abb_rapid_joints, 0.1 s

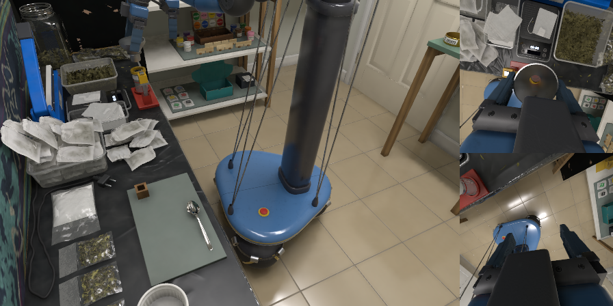R joints 23 -13 120 1 -102 -17, 347 -322 163, 9 -1 -100, -9 -100 0, 94. L joints -47 25 78 -17 -91 54, 498 -142 198, 34 6 -94, 16 -99 0, 83. Torso joints 775. Base. Camera 444 900 595, -20 -72 -66, -97 26 1
T_ROB_R: MoveAbsJ [22.7,-13.2,120.3,1.3,-102.0,-17.3], vmax, fine, tool0;
T_ROB_R: g_MoveTo 94.0;
T_ROB_L: MoveAbsJ [-47.2,25.0,77.5,-16.7,-91.3,54.4], vmax, fine, tool0;
T_ROB_L: g_MoveTo 83.5;
Set_torso [775.1];
Set_base [0.0,0.0,0.0];

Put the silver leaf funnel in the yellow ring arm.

T_ROB_R: MoveAbsJ [22.6,-13.3,120.4,1.3,-102.1,-17.1], vmax, fine, tool0;
T_ROB_L: MoveAbsJ [-47.6,25.4,72.8,-16.5,-87.0,56.1], vmax, fine, tool0;
T_ROB_L: g_MoveTo 80.1;
Set_base [0.0,0.2,0.0];
